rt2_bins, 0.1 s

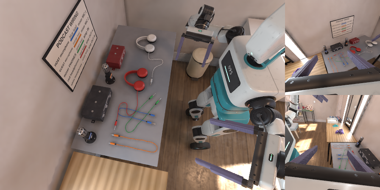R 335 -68 1211, 30 82 -49, 93 -36 -3, 128. L 379 366 1359, 77 -41 -49, -48 -88 -1, 128. Base. Camera 574 455 1854, 1 -45 -89, -100 0 -1

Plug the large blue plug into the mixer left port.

0 128 128 128 128 128 128 0 128 128 128 128 128 128 0 128 128 136
